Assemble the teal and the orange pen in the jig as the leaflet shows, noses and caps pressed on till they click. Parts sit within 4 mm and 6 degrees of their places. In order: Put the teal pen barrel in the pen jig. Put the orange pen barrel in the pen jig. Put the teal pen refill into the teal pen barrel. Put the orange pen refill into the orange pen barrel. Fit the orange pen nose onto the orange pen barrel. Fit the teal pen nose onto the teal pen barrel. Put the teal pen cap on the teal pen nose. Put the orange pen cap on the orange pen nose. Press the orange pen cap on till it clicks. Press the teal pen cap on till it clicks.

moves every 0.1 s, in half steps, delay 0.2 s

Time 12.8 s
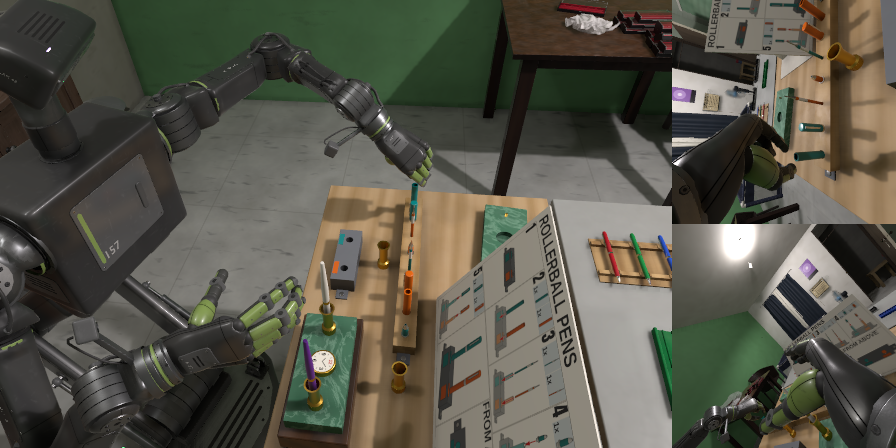C544 R466630354540499592589476461096t515488623i521606624m504606625r487607622l472604602e382701318 L536678461542586530442500581009t515471624i515436625m506456575r490460566l478461560e455634526

L498526500
L498514500
hold
hold
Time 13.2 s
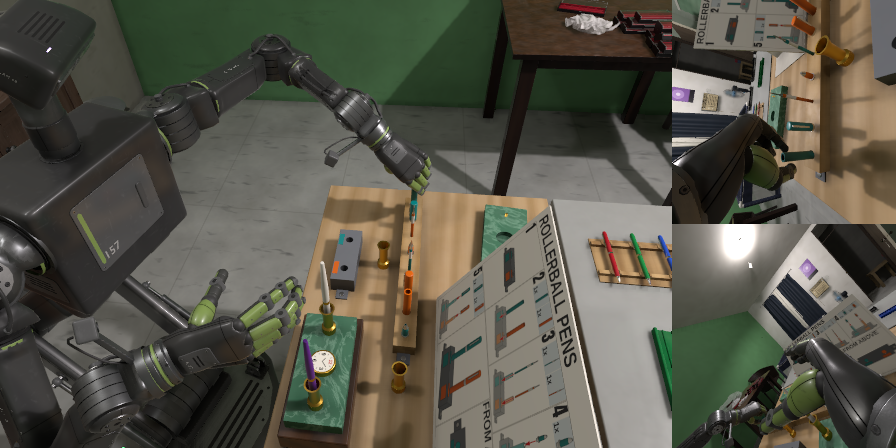C544 R466630354540499592589476461096t515488623i521606624m504606625r487607622l472604602e382701318 L535683461542586530442500581009t515471624i515436625m506456575r490460566l478461560e455635526

Lt500496500i500505500
hold
Lt500496500i500506500
Lt500496500i501506500
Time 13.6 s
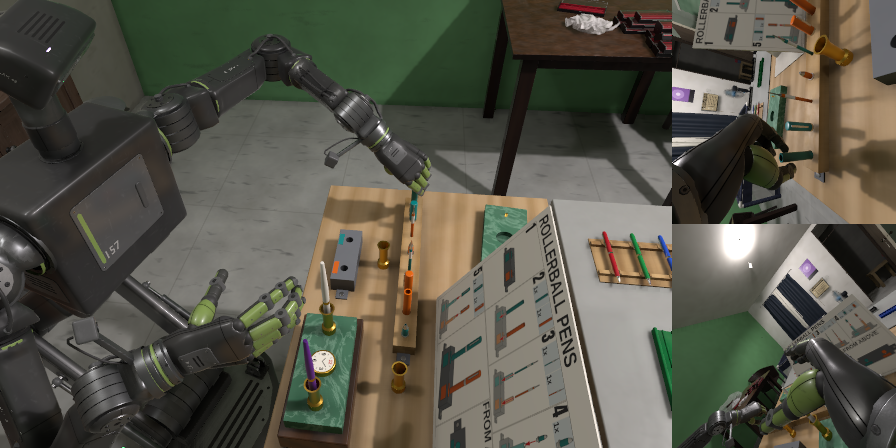C544 R466630354540499592589476461096t515488623i521606624m504606625r487607622l472604602e382701318 L535683461542586530442500581005t515468624i515439626m506456575r490460566l478461560e455635526

Lt500501500i500501500
Lt501497499i501504498m500500498r500500499l501500499
Lm500500497r500499498l501499498
Lt501494499i501505499m500500497r500500497
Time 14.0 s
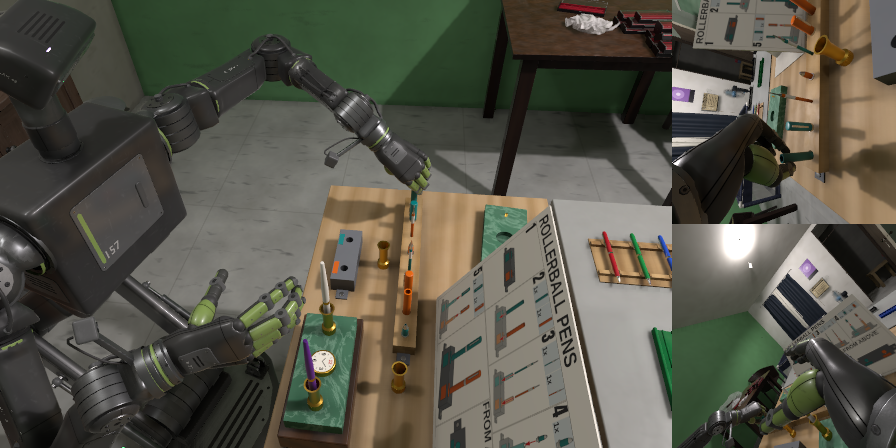C544 R466630354540499592589476461096t515488623i521606624m504606625r487607622l472604602e382701318 L535683461542586530442500581004t515468624i516442626m506456574r490460566l479461559e455635526

Lt500495499m500500497r500500497l500500498
Lr500500498l500500498
Lm500500498
hold
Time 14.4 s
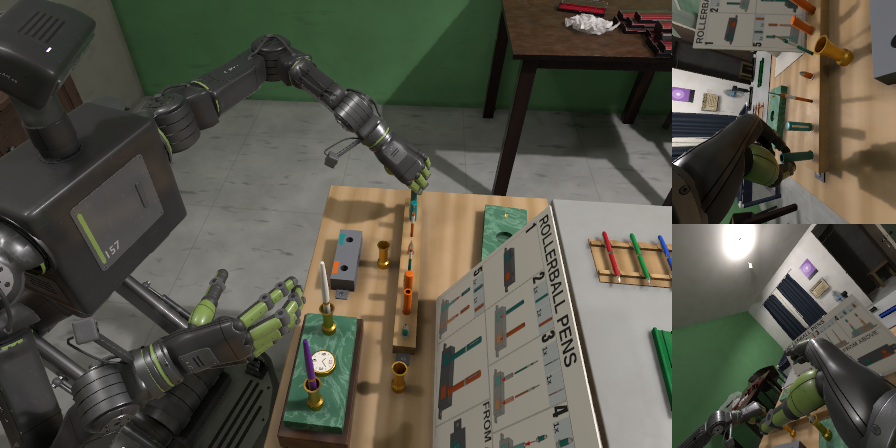C544 R466630354540499592589476461096t515488623i521606624m504606625r487607622l472604602e382701318 L535683461542586530442500581002t515467624i516442626m506456570r490460562l479460556e455635526

hold
L498488498
L498480498
L498470498
L496466498
L485462491500514498500
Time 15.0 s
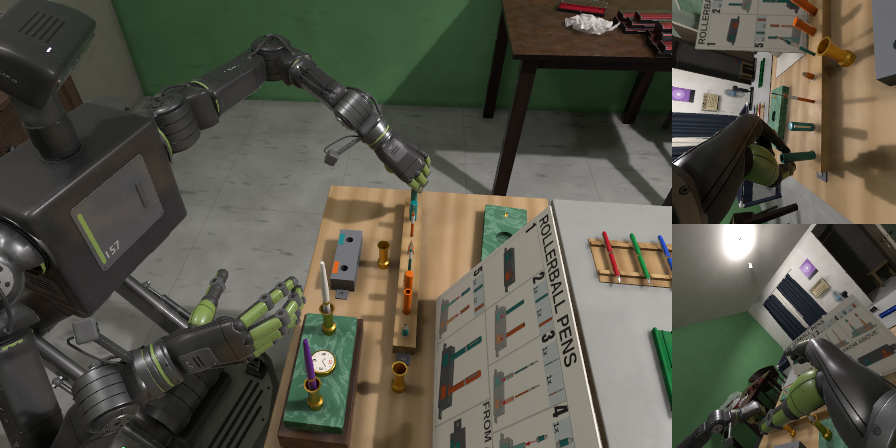C544 R466630354540499592589476461096t515488623i521606624m504606625r487607622l472604602e382701318 L535681461542586530442500581002t515467624i516442626m506456569r490460562l479460556e455635526

L469458482500528498500
L448464466500534500500
L431474453500534500500
L422486446500534500500
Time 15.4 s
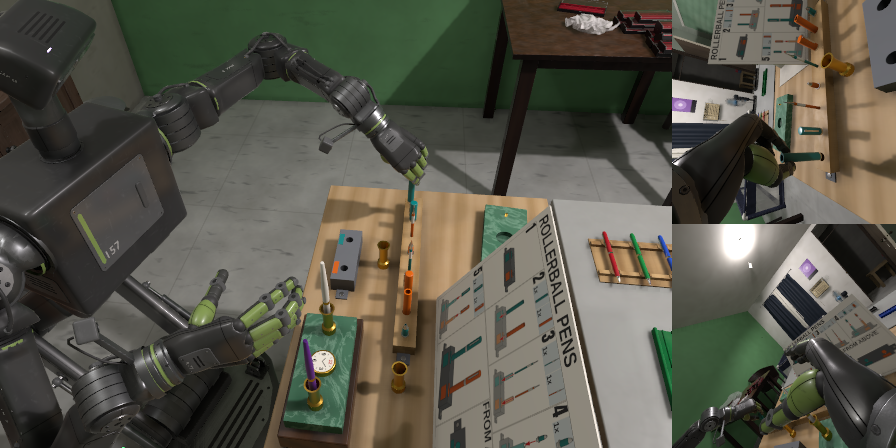C544 R466630354540499592589476461096t515488623i521606624m504606625r487607622l472604602e382701318 L531673458546585524453501588002t515467624i516442626m506456569r490460562l479460556e452634528

L418492444498536500500
L418500444498536502500
L420504444498534500500
L424510448500534500500
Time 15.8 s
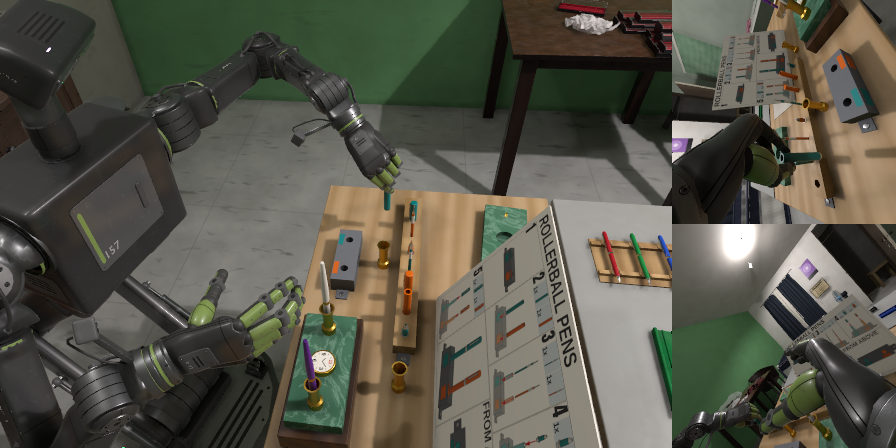C544 R466630354540499592589476461096t515488623i521606624m504606625r487607622l472604602e382701318 L515670446551585510478501597002t515467624i516442626m506456569r490460562l479460556e450635529

L433512455500534502500
L454510469498534502500
L471508480498534500500
L489504491500520500500
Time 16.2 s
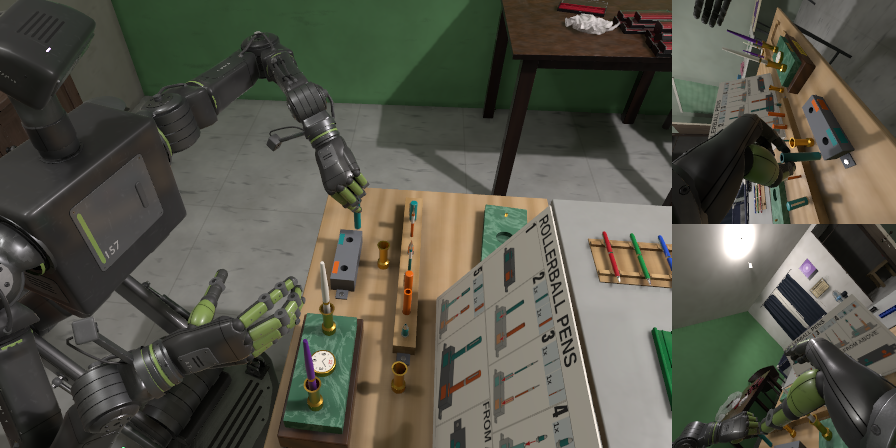C544 R466630354540499592589476461096t515488623i521606624m504606625r487607622l472604602e382701318 L500673435552585497504501600002t515467624i516442626m506456569r490460562l479460556e450635529

L496500498
hold
hold
L500498498498500500500
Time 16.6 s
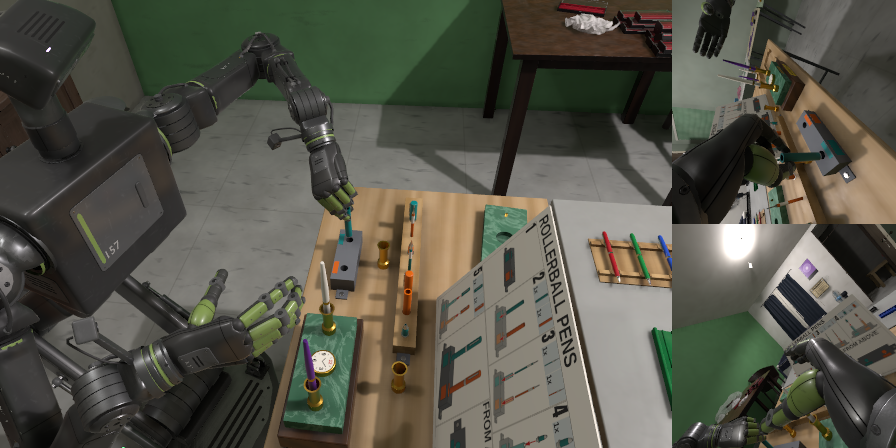C544 R466630354540499592589476461096t515488623i521606624m504606625r487607622l472604602e382701318 L498674433551585490516502599002t515467624i516442626m506456569r490460562l479460556e450635530

L500500498496500500500
L500502498496500500500
L500506498
L500508498
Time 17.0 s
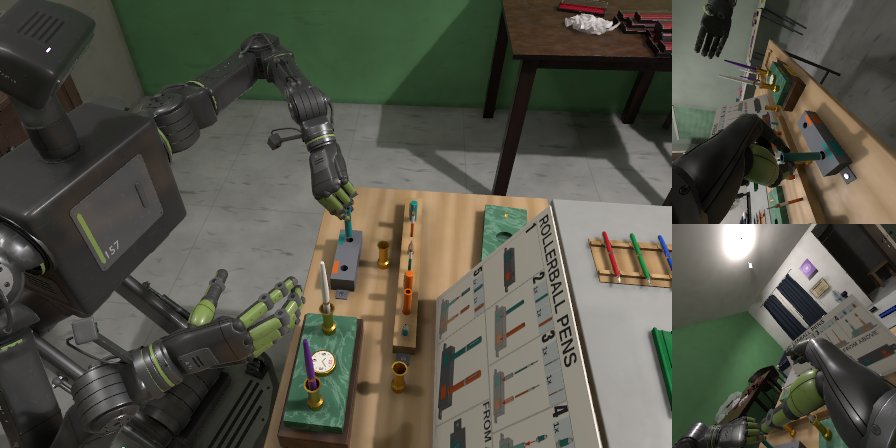C544 R466630354540499592589476461096t515488623i521606624m504606625r487607622l472604602e382701318 L498674433551585489516504599002t515467624i516442626m506456569r490460562l479460556e449635530

L500508498
L498510500
L498510500
L498508500
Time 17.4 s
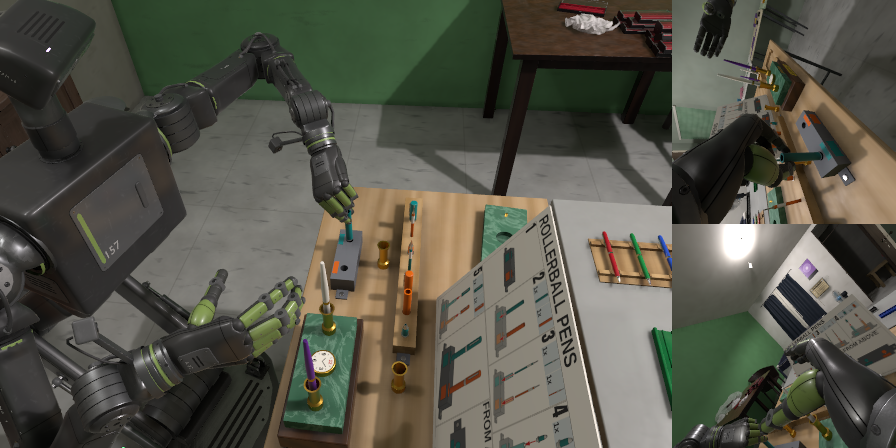C544 R466630354540499592589476461096t515488623i521606624m504606625r487607622l472604602e382701318 L498676433551585488516504599002t515467624i516442626m506456569r490460562l479460556e449636530

L498508498
L498510498
L498510498
L500510500t501496499
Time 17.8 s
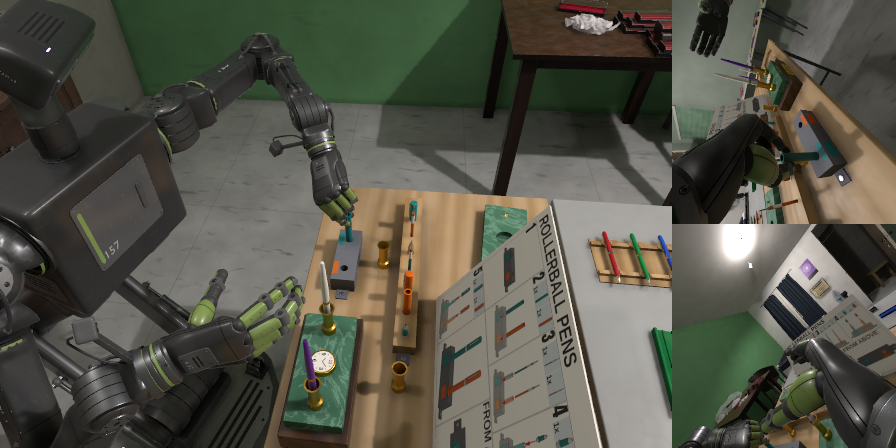C544 R466630354540499592589476461096t515488623i521606624m504606625r487607622l472604602e382701318 L498678433551585488516504599002t515467624i516442626m506456569r490460562l479460556e449636530

L500510500
L498510500
L498508498
L498506498
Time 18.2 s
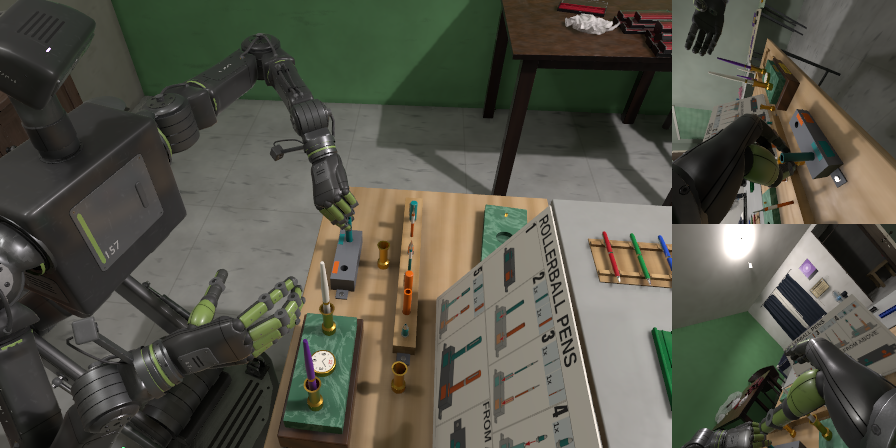C544 R466630354540499592589476461096t515488623i521606624m504606625r487607622l472604602e382701318 L498681433551585488516504599002t516467624i516442626m506456569r490460562l479460556e449636530

hold
L498500500
hold
hold
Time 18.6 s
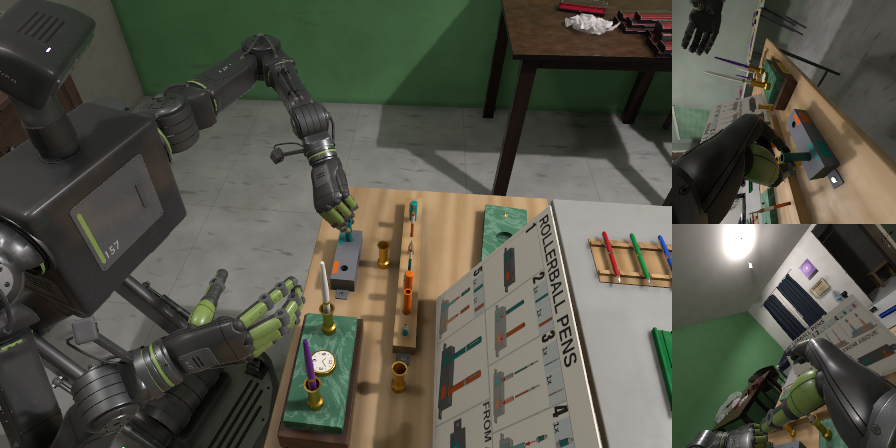C544 R466630354540499592589476461096t515488623i521606624m504606625r487607622l472604602e382701318 L498682433551585488516504599002t516467624i516442626m506456569r490460562l479460556e449636530

Lt501497499i500503499
L500496498t500499500i500501500
Lt500502500i500498500
Lt500504500i500496500
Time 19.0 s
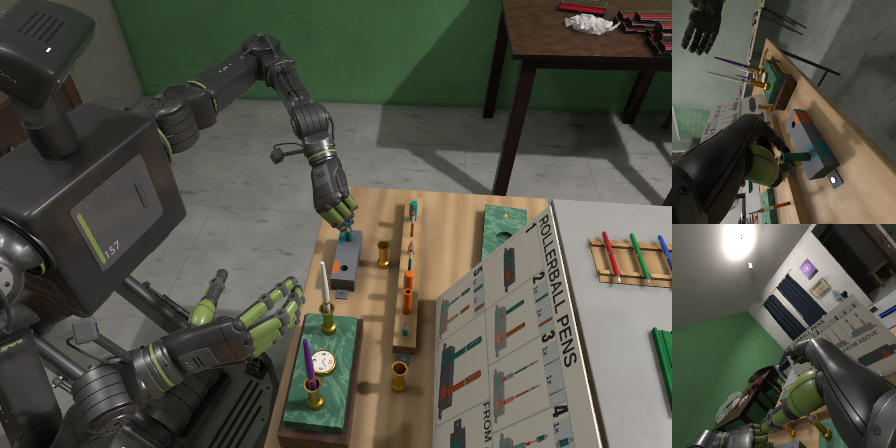C544 R466630354540499592589476461096t515488623i521606624m504606625r487607622l472604602e382701318 L498682433551585488516504599003t516467624i516442626m506456569r490460562l479460556e449636530

L498490500t500506500i499492500m500500501r500500501l500500501
L498480500t500504500i499494500m500500502r500500502l500500502
L498474498t499500500m500500502
L500470494500498500500i500500499m500500502r500500502l500500502
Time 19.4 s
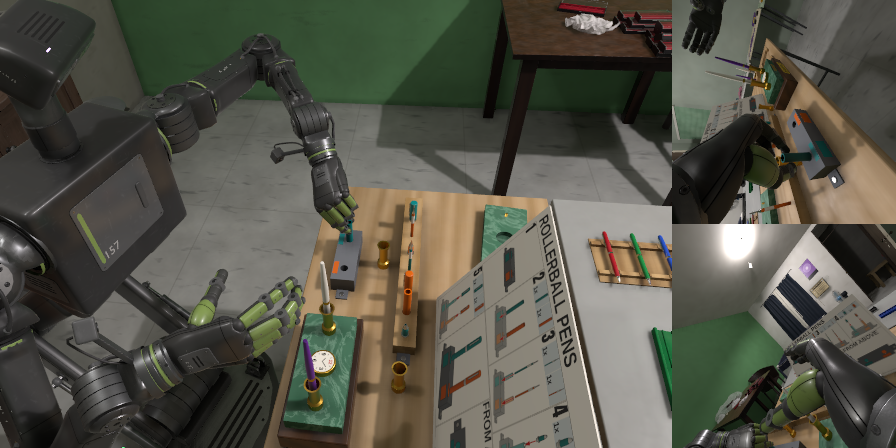C544 R466630354540499592589476461096t515488623i521606624m504606625r487607622l472604602e382701318 L498681433551585488516504599010t516472624i516436626m506456570r491460563l479460557e449636530

L512470477500492500500m500500502r500500502
L523472454500486500500m500500502
L535480430502478500500l500501501
L544484413504474500500m500500501
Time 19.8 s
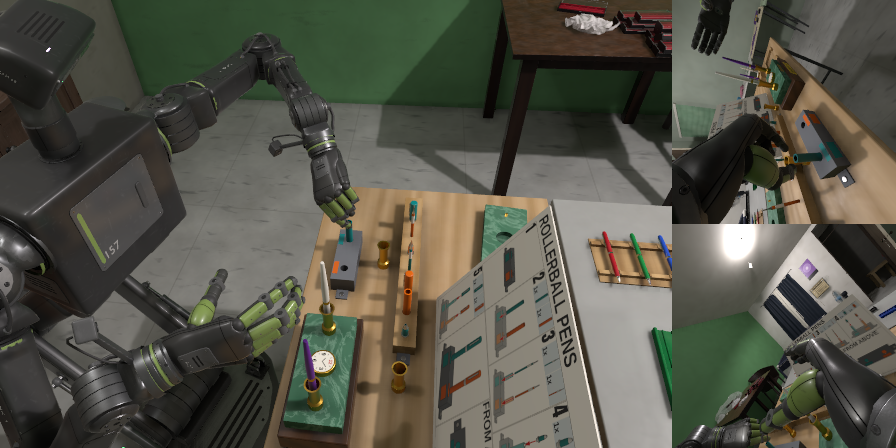C544 R466630354540499592589476461096t515488623i521606624m504606625r487607622l472604602e382701318 L500675430552585490512504599010t515471624i516436625m506456573r491460565l479460559e455635526

L549486403502472498500
L549490403502470498500e586482390
L549496403502470498500e574480387
L547500407502472498500
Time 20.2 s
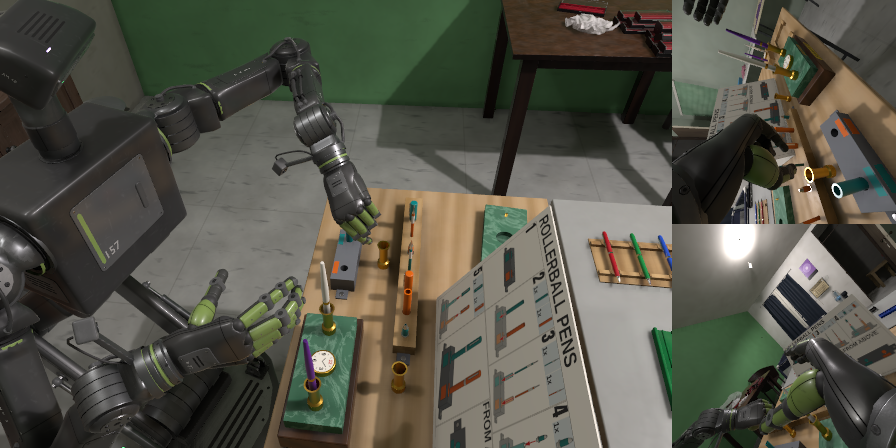C544 R466630353540499592589476461096t515488623i521606624m504606625r487607622l472604602e382701318 L510672412552585502492503600010t515471624i515435625m507456574r491460566l478461560e475631506

L545506411502472498500
L540512421502474498500
L528516446502482498500
L514516471502490498500
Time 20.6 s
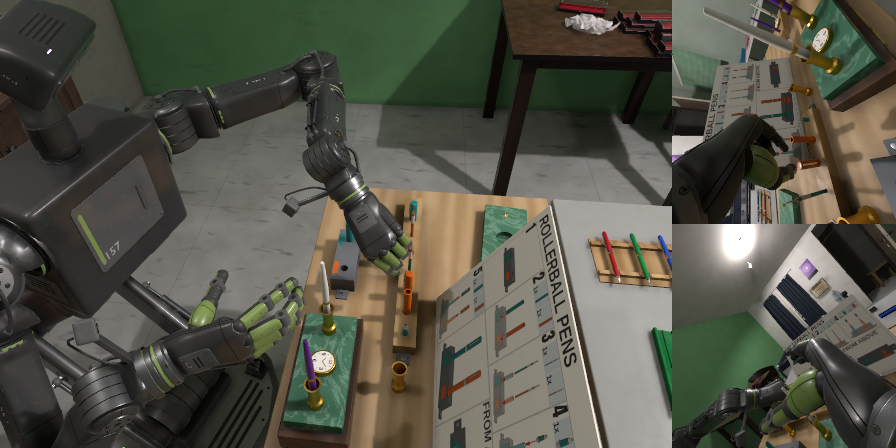C544 R466630353540499592589476461096t515488623i521606624m504606625r487607622l472604602e382701318 L521673392550585514471501596010t515471624i515435625m507456574r491460566l478461560e487630482

L505512490500494498500
hold
hold
hold
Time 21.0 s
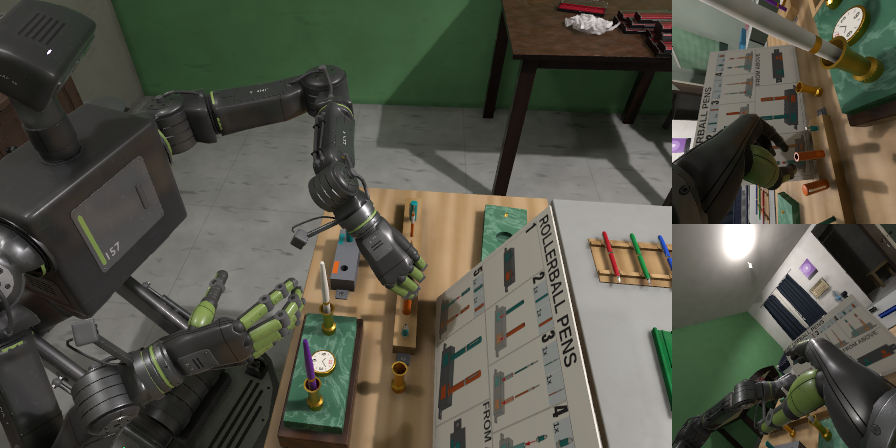C544 R466630353540499592589476461096t515488623i521606624m504606625r487607622l472604602e382701318 L524676386549585519464500593010t515471624i515435625m507456574r491460566l478461560e488631476

hold
hold
L500498502
L500498504
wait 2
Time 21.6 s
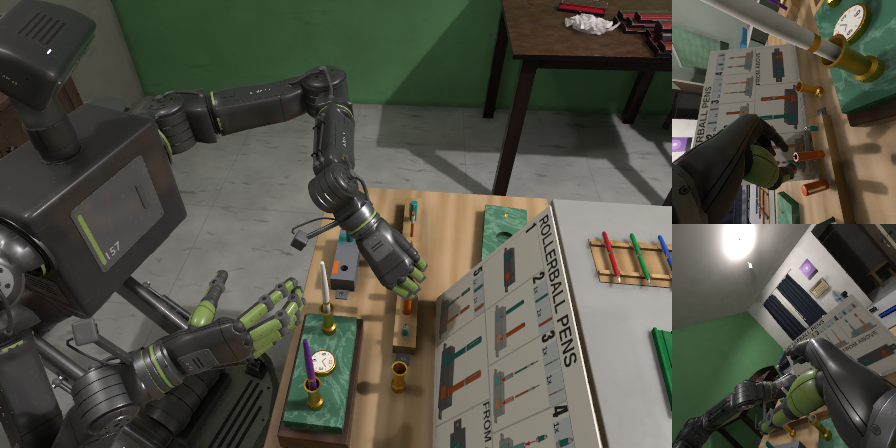C544 R466630353540499592589476461096t515488623i521606624m504606625r487607622l472604602e382701318 L524676387550585519464500593010t515471624i515435625m507456574r491460566l478461560e488631476

hold
L498510500
L496524500
L496530500
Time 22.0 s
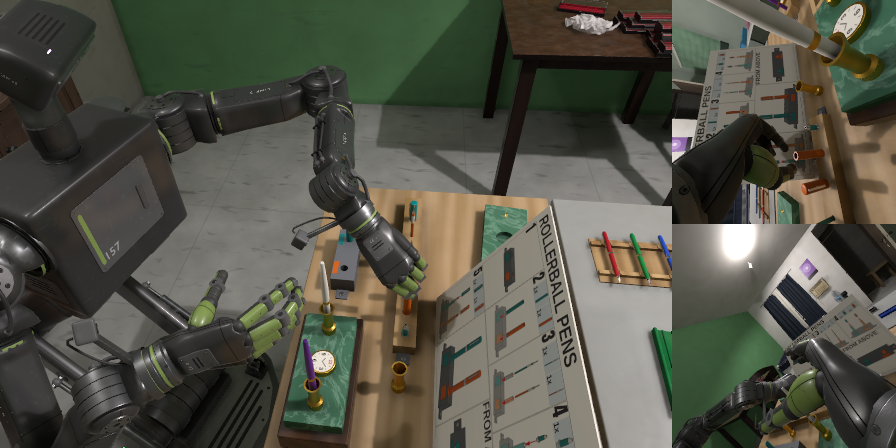C544 R466630353540499592589476461096t515488623i521606624m504606625r487607622l472604602e382701318 L524677387550585519464500593010t515471624i515435625m507456574r491460566l478461560e488632477

L498528502
L498516502
hold
hold
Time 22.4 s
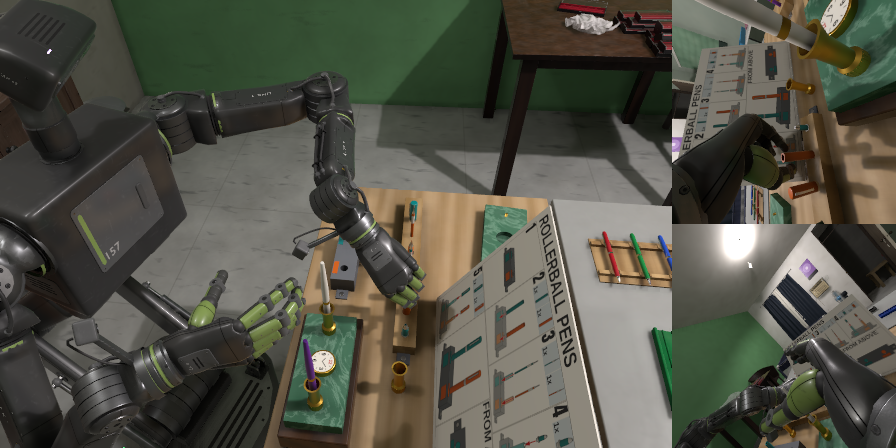C544 R466630353540499592589476461096t515488623i521606624m504606625r487607622l472604602e382701318 L524683387550585519464500593010t515471624i515435625m507456574r491460566l478461560e488635476

Lt500495500i500504500
hold
Lt500495500i500504500
Lt500495500i500504500
Lt500495500i500504500
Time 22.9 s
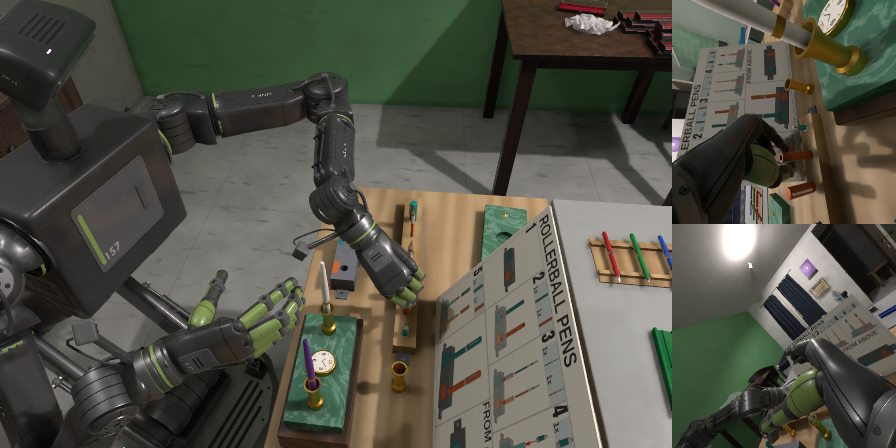C544 R466630353540499592589476461096t515488623i521606624m504606625r487607622l472604602e382701318 L524683387550585519464500593004t515467624i516438625m507456574r491460566l478461560e488635476

Lt500498499i500501499
L500498500t501497499i501503499m500500499r500500499l501499498
Lt501495499i501505499m500500497r499500497
Ll501500497
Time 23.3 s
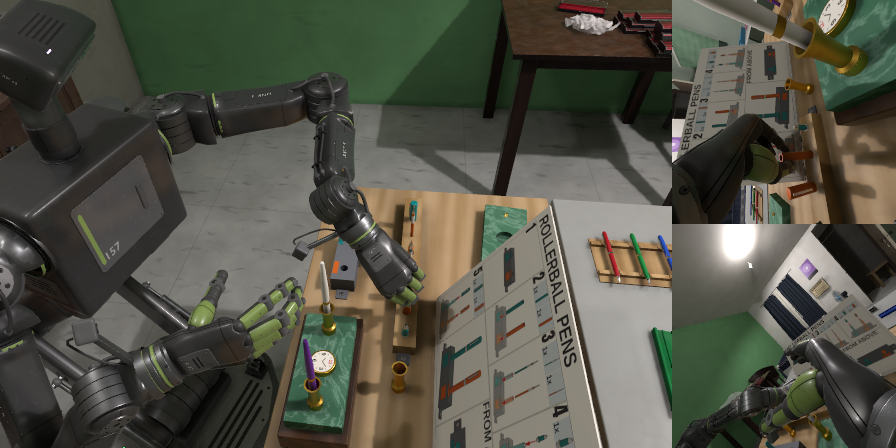C544 R466630353540499592589476461096t515488623i521606624m504606625r487607622l472604602e382701318 L524683387550585519464500593002t515465625i515439625m507456574r491460566l478461560e488635476

Lt500495499m500500497l500500498
hold
Lr500499499
hold
hold
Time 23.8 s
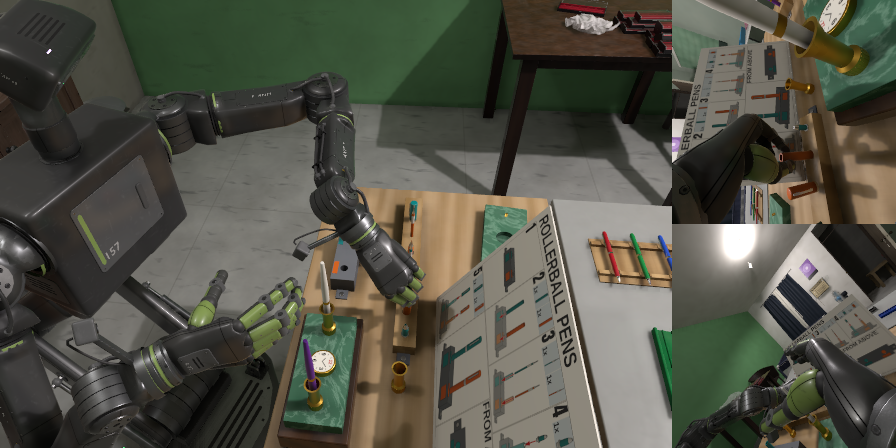C544 R466630353540499592589476461096t515488623i521606624m504606625r487607622l472604602e382701318 L524683387550585519464500593001t515464625i516440626m507456570r490459562l479460556e488635476

L498490502
L498480502
L498470500
L496464502
L487460511500492500500e498472500
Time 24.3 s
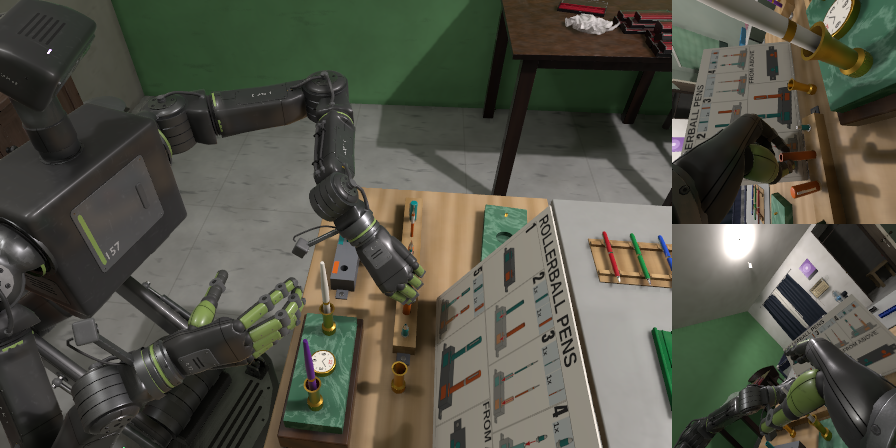C544 R466630353540499592589476461096t515488623i521606624m504606625r487607622l472604602e382701318 L524680387550585519464500593001t515464625i516440626m507456570r490459562l479460556e488633477

L476458524500482500500
L455466541500472500500
L438476558500466500500
L429488567500464500500
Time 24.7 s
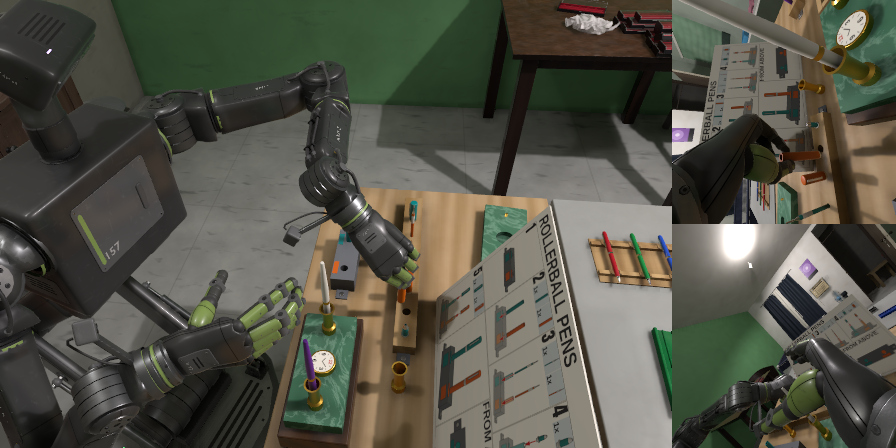C544 R466630353540499592589476461096t515488623i521606624m504606625r487607622l472604602e382701318 L518672392547585524453501588001t515464625i516440626m507456570r490459562l479460556e487628478

L427498569498462498500
L431508567500464498500
L438512560500466500500e500500498
L453512543500474500500e502498496
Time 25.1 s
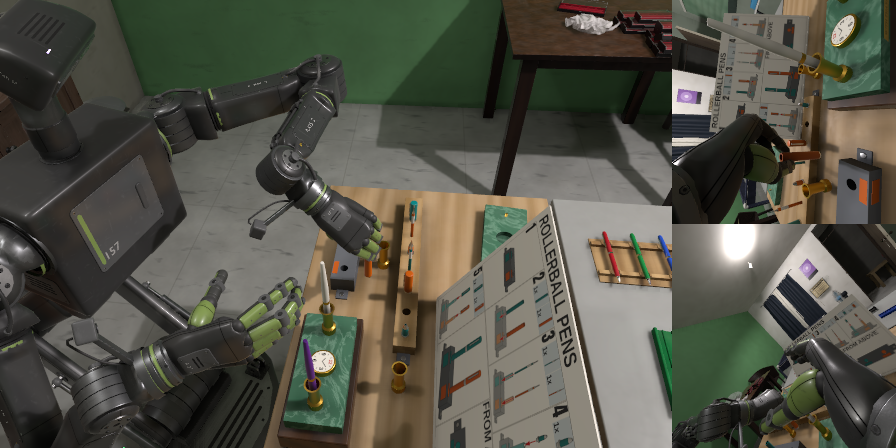C544 R466630353540499592589476461096t515488623i521606624m504606625r487607622l472604602e382701318 L503671406540585535432502573001t515464625i516440626m507456570r490459562l479460556e487628482

L470510526500484500500e502502496
L485508513e500502496
hold
hold
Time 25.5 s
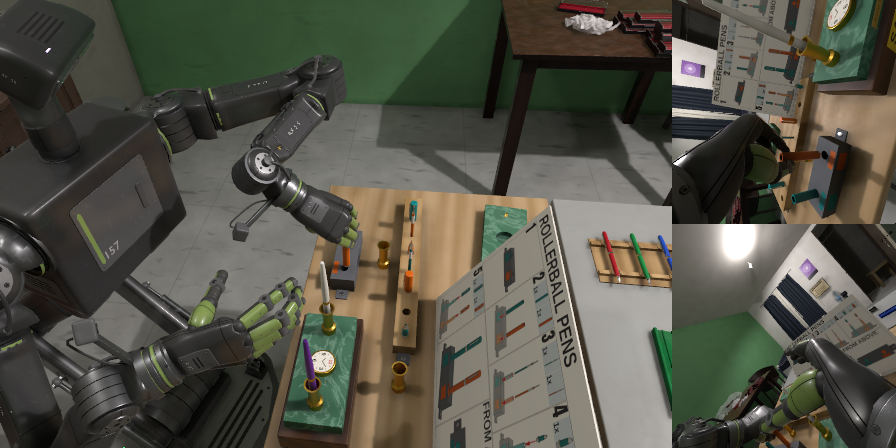C544 R466630353540499592589476461096t515488623i521606624m504606625r487607622l472604602e382701318 L496674413535585539423503563001t515464625i516440626m507456570r490459562l479460556e487628481

hold
L496498500
L494500498
L494504498
L496506498
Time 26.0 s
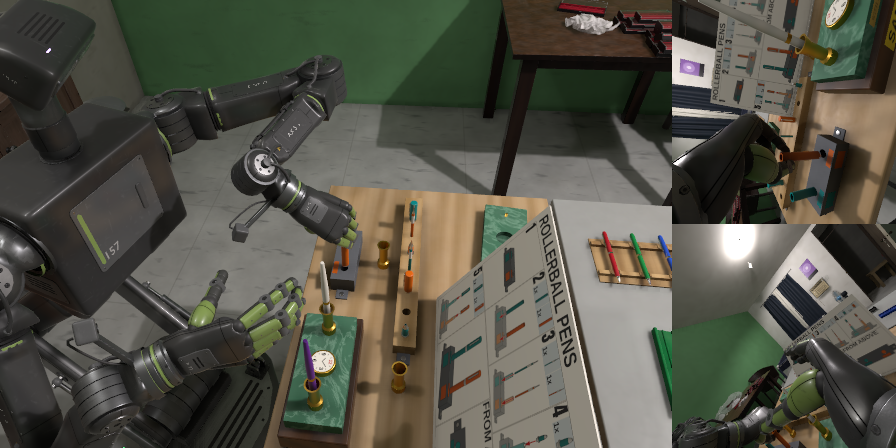C544 R466630353540499592589476461096t515488623i521606624m504606625r487607622l472604602e382701318 L495674413535585539423502563001t515464625i516440626m507456570r490459562l479460556e487628481

L498508500
L500510502
L498510502
L498508502
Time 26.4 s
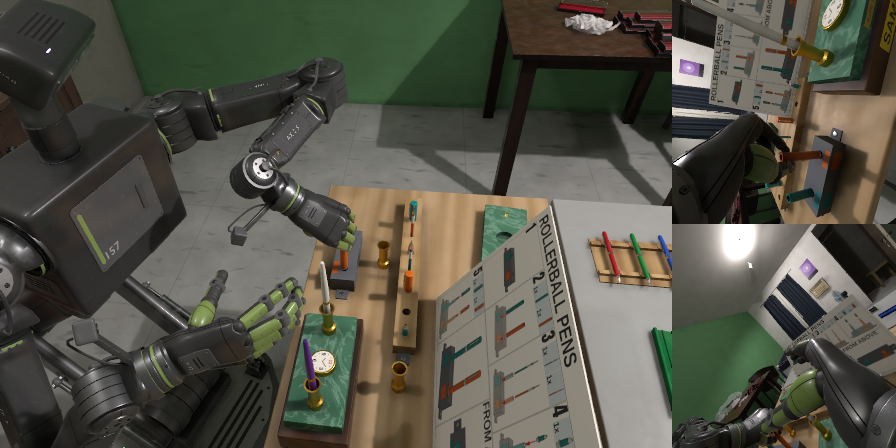C544 R466630353540499592589476461096t515488623i521606624m504606625r487607622l472604602e382701318 L495676412535585540423502563001t515464625i516440626m507456570r490459562l479460556e487629480

L498508500
L498510500
L498510500
L498508502
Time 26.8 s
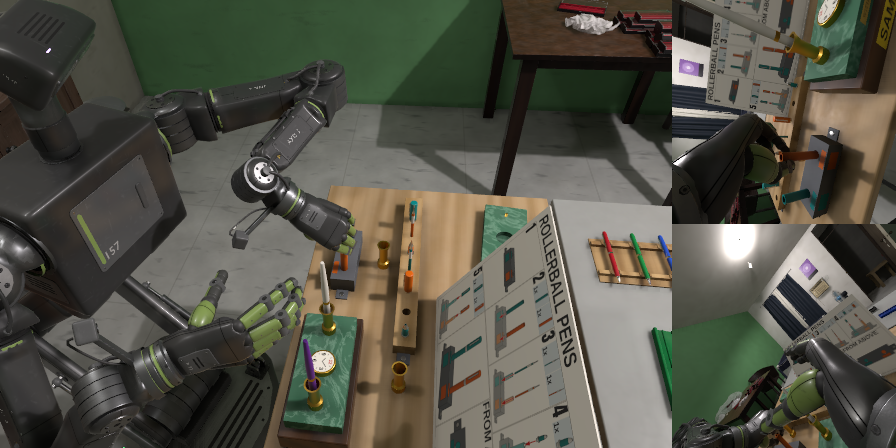C544 R466630353540499592589476461096t515488623i521606624m504606625r487607622l472604602e382701318 L495678412535585540423502563001t515464625i516440626m507456570r490459562l479460556e487631480

L498508502
L498510500
L498510500
L498508500
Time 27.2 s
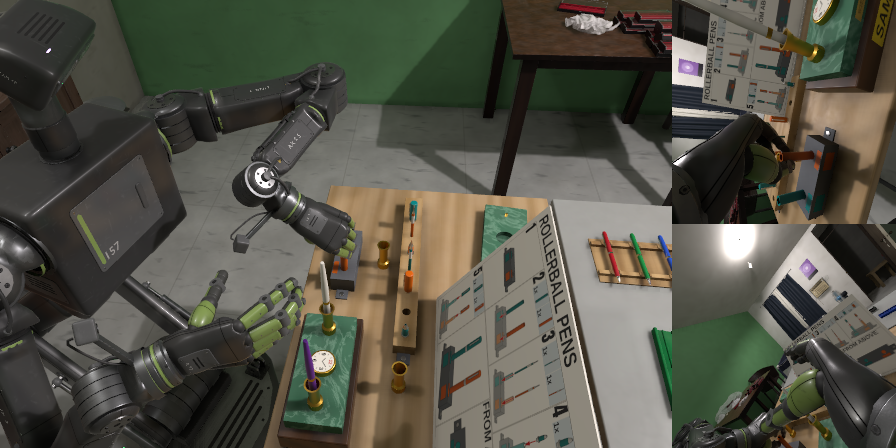C544 R466630353540499592589476461096t515488623i521606624m504606625r487607622l472604602e382701318 L495681412535585540423502563001t515464625i516440626m507456570r490459562l479460556e487632480

L498504502t501496499m500500499r500500499l500500499
hold
hold
hold
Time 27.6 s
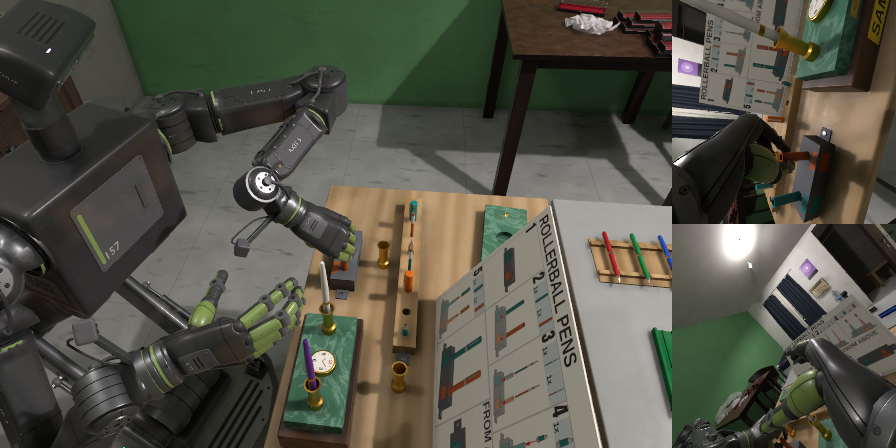C544 R466630353540499592589476461096t515488623i521606624m504606625r487607622l472604602e382701318 L495683412535585539423502563001t515464625i516440626m507456570r490459562l478460556e487633480

Lt500498499i500503499
Lt500499500i500501500
L500496500t500502500i500498500
Lt500504500i500496500
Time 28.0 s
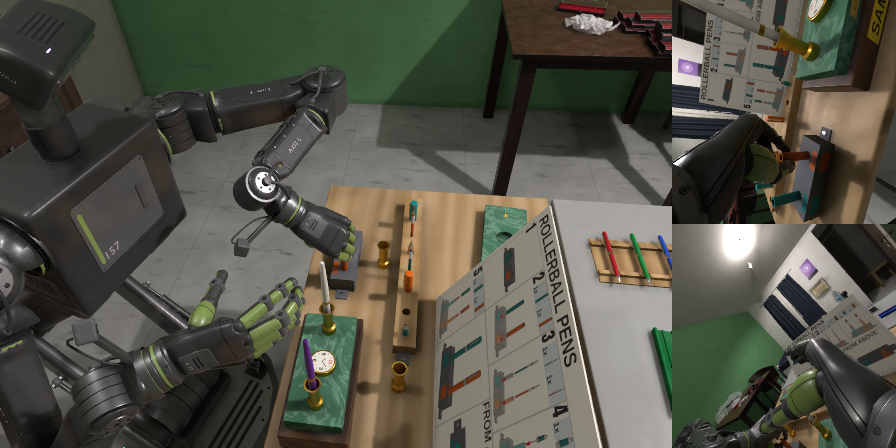C544 R466630353540499592589476461096t515488623i521606624m504606625r487607622l472604602e382701318 L495683412535585540423502563002t515465625i516440626m507456569r490459561l478460555e487633480

L498490502t500507500i499494500m500500501r500500501l500500501
L498480502i499496500m500500502r500500502l500500502
L498472500t500503500i499499500m500501503
L502466500500502500500t500498499i500503499m500501503r500500502l501500502
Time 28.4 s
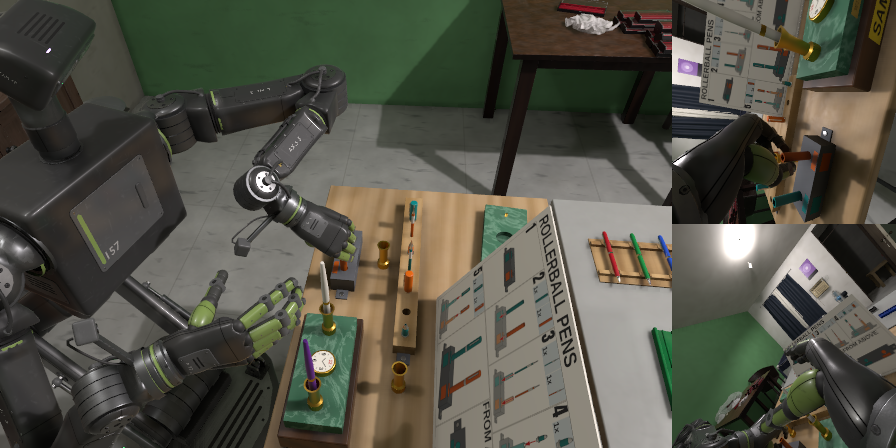C544 R466630353540499592589476461096t515488623i521606624m504606625r487607622l472604602e382701318 L495681412535585540423502563009t515470625i515435626m507456570r490459562l478460556e487632480

L522460502500514500500t500497499m500500502r500500502
L548458503500528502500m499500502r500500502l501500502
L574460503500534502500r500500502e475486572
L594464503500534502500t500499500i500501500e474488560
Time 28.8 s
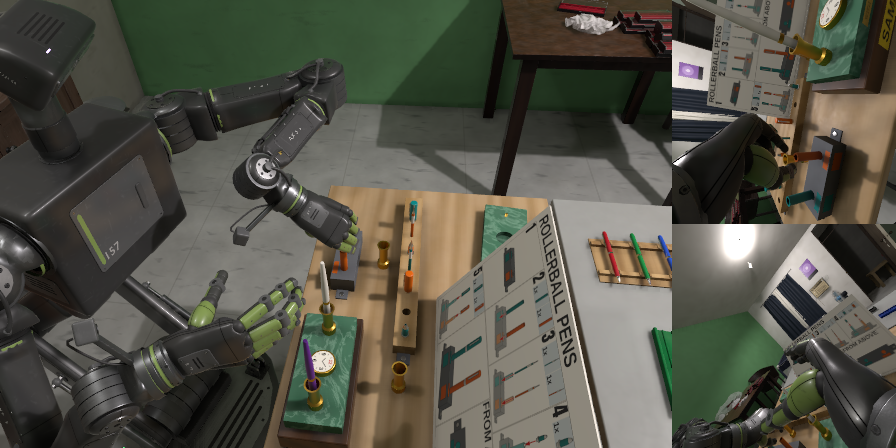C544 R466630353540499592589476461096t515488623i521606624m504606625r487607622l472604602e382701318 L499674412537585537427502569008t515470624i515437625m507457573r490459564l479460558e485629487

L600474497500534500500
L595488495500536502500
L571498495500536502500
L542504497500532500500
